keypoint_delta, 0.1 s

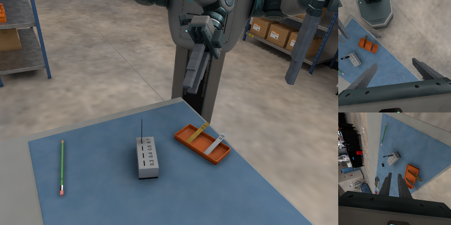R 79 322 563, -27 63 -73, 49 74 46, 22. L 303 198 397, 0 100 0, 99 0 -14, 128. Camera 468, 4 59 81, 100 -8 0

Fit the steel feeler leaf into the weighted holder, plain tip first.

R532528516523472478510480478 L500500501500500499500500499
